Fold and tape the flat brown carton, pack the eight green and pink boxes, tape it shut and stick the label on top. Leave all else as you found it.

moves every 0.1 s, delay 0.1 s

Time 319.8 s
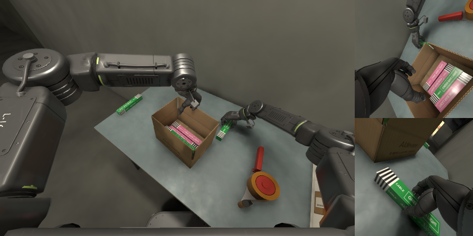C550 R575651363500600500414500551028t514516605i518557605m503556605r490554602l477552592e605577287 L513593339468595501423475441056t512495605i517427606m504426605r489426602l477425591e435538308 E500550

R499439499
R499428498
R499425498
R500429498
R500435499e507473497
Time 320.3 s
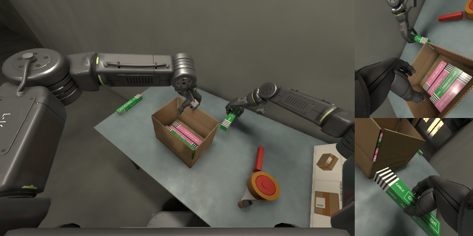C550 R575624363500600500414500552028t513516605i518557605m503556605r490554602l477552592e613563284 L513593339468595501423475441056t512495605i517427606m504426605r489426602l477425591e435538308 E500550

R499440499e504476499
R499442499e502476501
R499445499
R499450499
R498459498
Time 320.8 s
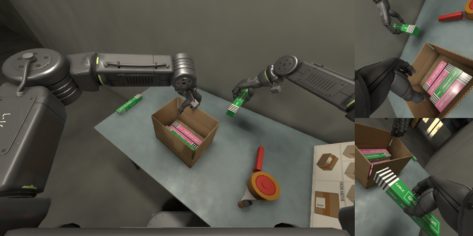C550 R575598363500600500414500551028t513516605i518557605m503556605r490554602l477552592e616552282 L513593339468595501423475441056t512495605i517427606m504426605r489426602l477425591e435538308 E500550

R499470498
R499483499
R499492499
hold
hold
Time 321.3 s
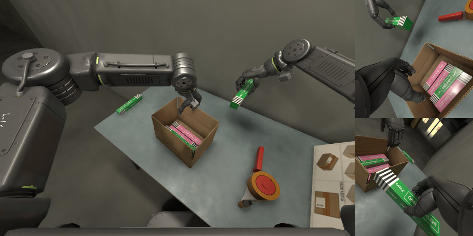C550 R575588363500600500414500551028t513516605i518557605m503556605r490554602l477552592e616548282 L513593339468595501423475441056t512495605i517427606m504426605r489426602l477425591e435538308 E500550

hold
B501503499
B502508496
B503514493
Rt498516496i500492498r500498499 B504520491
B506525489
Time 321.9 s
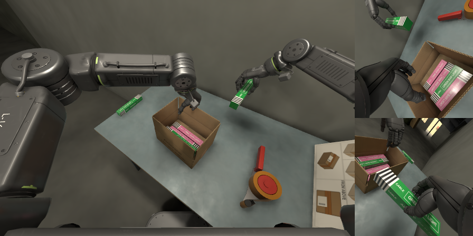C550 R574589363500600500414500551028t513516605i518557605m503556605r490554602l477552592e616548282 L512593339468595501423475441056t512495605i517427606m504426605r489426602l477425591e435538308 E500550

B507530486
B509535483
B510540481
B511545479
B512549478
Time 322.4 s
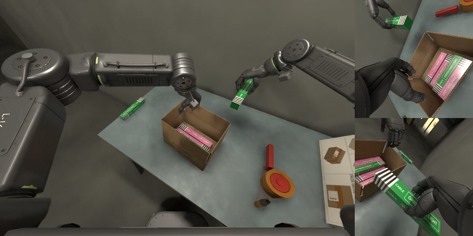C550 R574589363500600500414500551028t512516604i518557605m503556605r490554602l477552592e617548283 L512593339468595501423475441056t512495605i517427606m504426605r489426602l477425591e436538307 E500550

B513553476
B514557474
Rt500516497i500493498r500498500 B515560472
B516563470
B517565469
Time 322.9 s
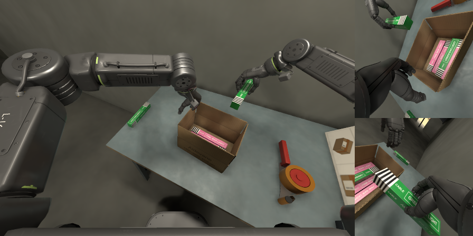C550 R574588363500600500414500551028t512516604i518557605m503556605r489555602l477552592e618548283 L512593339468595501423475441056t512495605i517427606m504426605r489426602l477425591e437538307 E500550

B518567469
B518569468
B518570467
B518570467
B518570468
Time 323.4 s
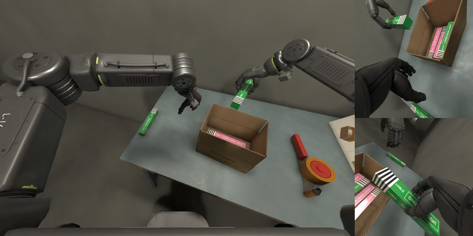C550 R575588363500600500414500551028t512516604i518557605m503556605r489555602l477552592e619548283 L513593339468595501423475441056t512495605i517427606m504426605r489426602l477425591e438538307 E500550

Rt501516497r500497499 B518571467
B518570467
B518569468
B517567469
B516565470
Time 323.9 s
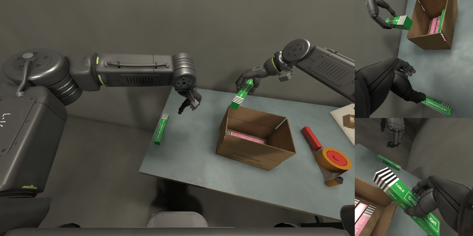C550 R575588363500600500414500551028t513516605i518557605m503556605r489554602l477552592e619548283 L513593339468595501423475441056t512495605i517427606m504426605r489426602l477425591e438538307 E500550

B516562471
B515559472
B514556474
B513552476
B512548477
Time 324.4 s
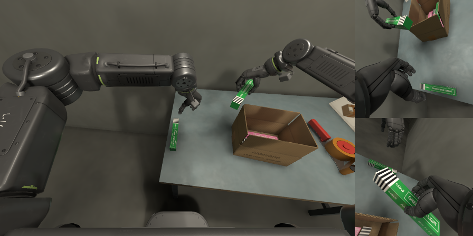C550 R575588363500600500414500551028t513516605i518557605m503556605r489554602l477552592e618548282 L513593339468595501423475441056t512495605i517427606m504426605r489426602l477425591e438538307 E500550

R500499499 B511544479
B510540482
B508535484
B507530486
B506524489
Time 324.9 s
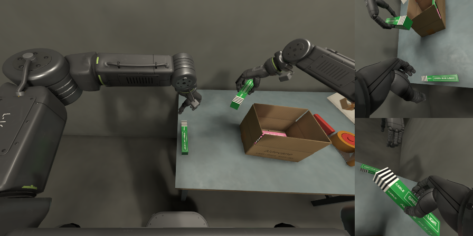C550 R575588363500600500414500551028t513516605i518557605m503556605r489554602l477552592e618548282 L513593339468595501423475441056t512495605i517427606m504426605r489426602l477425591e437538307 E500550

B505519491
B503513494
B501507497
hold
hold
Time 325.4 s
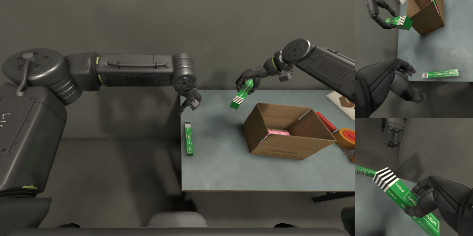C550 R575588363500600500414500551028t513516605i518557605m503556605r489554602l477552592e616548282 L513593339468595501423475441056t512495605i517427606m504426605r489426602l477425591e436538308 E500550

hold
hold
hold
hold
hold
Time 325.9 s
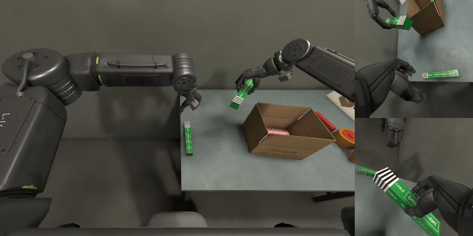C550 R575588363500600500414500551028t513516605i518557605m503556605r489554602l477552592e616548282 L513593339468595501423475441056t512495605i517427606m504426605r489426602l477425591e435538308 E500550

hold
R508500496499505500500
R517501493498510499500
R531503489497518498500
R542504485496523498500
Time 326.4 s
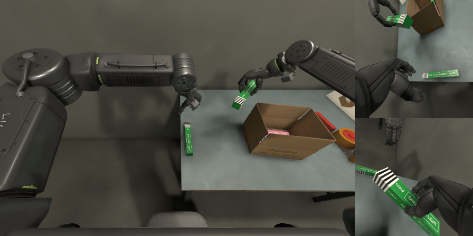C550 R579589362500600498418501558028t513516605i518557605m503556605r489554602l477552592e617548280 L513593339468595501423475441056t512495605i517427606m504426605r489426602l477425591e435538308 E500550

R550504482496528498500
R554505481495530498500
R555505481495531497500
R555506482494531497500
R556506482494531497500
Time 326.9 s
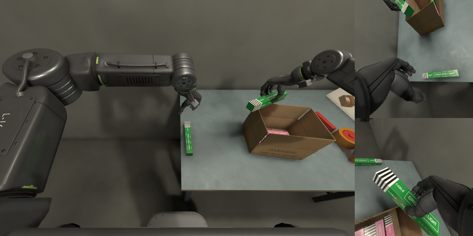C550 R601592355501600491450509586028t513516605i518557605m503556605r489554602l477552592e625548268 L513593339468595501423475441056t512495605i517427606m504426605r489426602l477425591e435538309 E500550

R556506481494531497500
R554505481495530497500e506498481
R550505483495528498500e504498486
R541504486496523498500e503499491
R529502490497517498500e501500495
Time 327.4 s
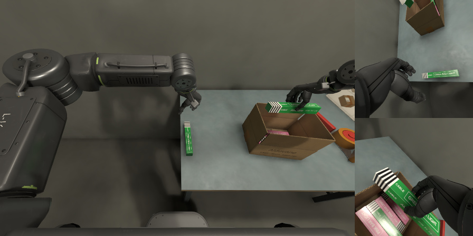C550 R625595347498598482493517598028t513516605i518557605m503556605r489554602l477552592e628549258 L512593339468595501423475441056t512495605i517427606m504426605r489426602l477425591e435538309 E500550

R516500494499510498500
R506499497
hold
hold
hold
R496497498500498500500
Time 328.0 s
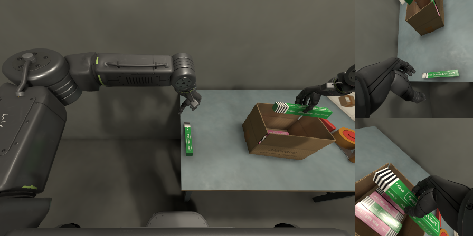C550 R631595345497598481506519598028t513516605i518557605m503556605r489554602l477552592e629548256 L512593339468595501423475441056t512495605i517427606m504426605r489426602l477425591e435538309 E500550

R493497498500497501500
R491504498499496501500t502516497i499493499
R492515498498496501500
R494531500497498501500
R497545501496499501500
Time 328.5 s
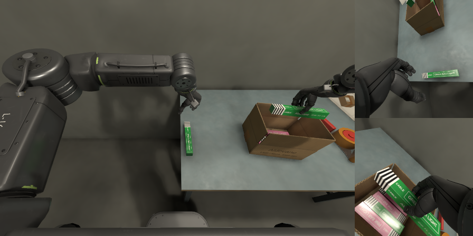C550 R629598345497598480501521598028t514516605i518558606m503556605r489554602l477552592e629549256 L512593339468595501423475441056t512495605i517427606m504426605r489426602l477425591e435538309 E500550

R499554502495500500500t499515497i500491498
R500558502495500500500
R499557501
R499552500e493514517
R499543499500500500500e493511514
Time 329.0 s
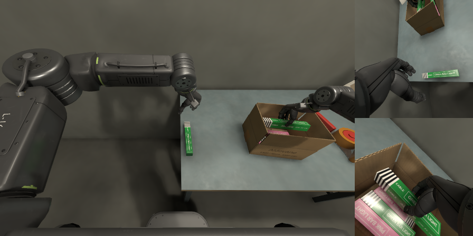C550 R629623346496596473500527596028t514516605i518557606m503556605r489554602l477552592e627554263 L512593339468595501423475441056t512495605i517427606m504426605r489426602l477425591e435538308 E500550

R500534498
R499529498
R498526498
R498519494t498515497
R497511489
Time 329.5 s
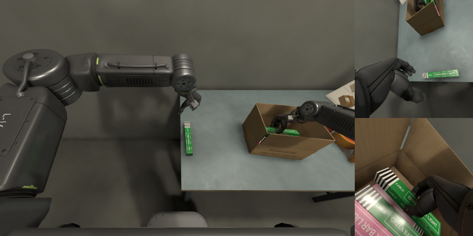C550 R629638346496596473500527596028t514516605i518557606m503556605r489554602l477552592e624559267 L512593339468595501423475441056t512495605i517427606m504426605r489426602l477425591e435539309 E500550

hold
Rt499512498i500494498m501496499
R499499498t500504500i500498500m500499500r500499500
Rt501500500i500501500m500501500r500501500l500501500
R499499500t500499500i500502500l500502500
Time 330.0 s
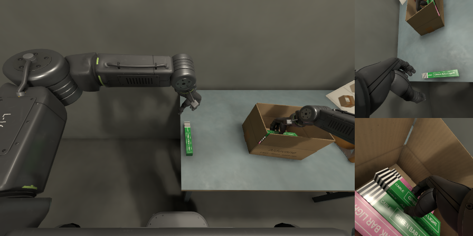C550 R628640343496596473500527596030t513515605i518558606m503556606r489554602l477552592e625560266 L512593339468595501423475441056t512495605i517427606m504426605r489426602l477425591e435539309 E500550

Rt500499500i500502500m500502500r500502500l500503500
Rt500498500i500502500m500503500r500503500l500503500
Rt500495500i500506500m500507500r500507500l500507500
Rt500497500i500507500m500508500r500510500l500511500
Rt499500499l500511500
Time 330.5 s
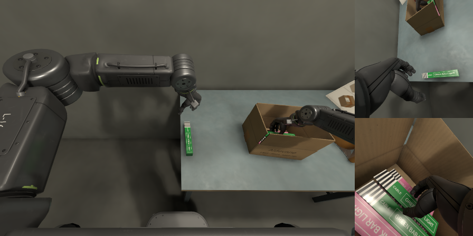C550 R628640344496596473500527596039t513511605i518563606m503562606r489560602l477559592e625560266 L513593339468595501423475441056t512495605i517427606m504426605r489426602l477425591e435539309 E500550

Ri500502499
hold
Rt500501500
Rl500501500
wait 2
R499489499t500495500i500505500m500505499r500506500l500506500
R499478499t500493500i500507500m500507499r500508500l501505500
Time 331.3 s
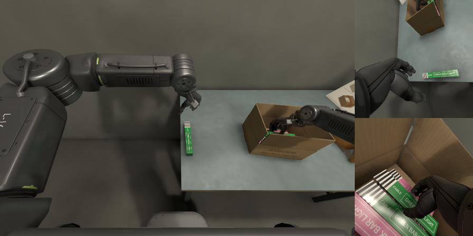C550 R628640344496596473500527596041t513512604i518566605m503566606r489566602l477568592e625560266 L513593339468595501423475441056t512495605i517427606m504426605r489426602l477425591e435539309 E500550

R499465498m500506500
R499455498t500496500l501501500
R499447498501500500500
R499441498502500500500l500502500
R499439497504500499500
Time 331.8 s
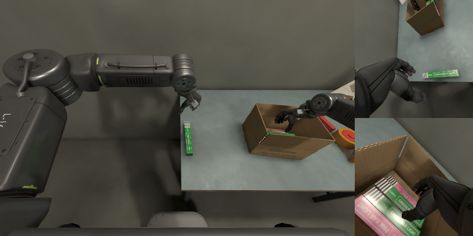C550 R628623343496596474500526596056t513505604i518573605m503573605r489574602l477574592e627555261 L512593339468595501423475441056t512495605i517427606m504426605r489426602l477425591e435539309 E500550

R498440497505500499500
R499444498505500499500
R499450498504500500500
R499460499
R499471499
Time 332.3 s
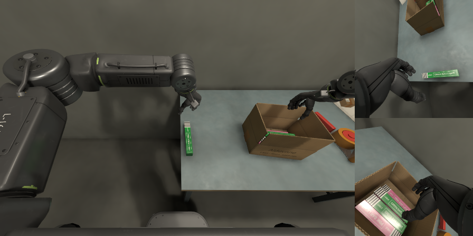C550 R628599343497598481501519598056t513505604i518573605m503573605r489574602l477574592e630550254 L512593339468595501423475441056t512495605i517427606m504426605r489426602l477425591e435539309 E500550

R498483499
hold
hold
R499499499
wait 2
B499504501
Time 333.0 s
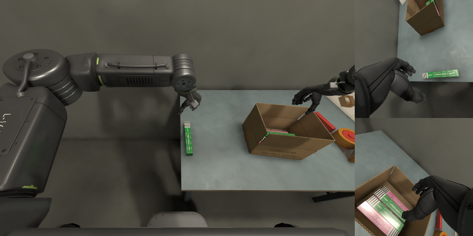C550 R628593343497598481501519598056t513505604i518573605m503573605r489574602l477574592e630549254 L513593339468595501423475441056t512495605i517427606m504426605r489426602l477425591e435539309 E500550

B498508502
B498508502
hold
hold
hold
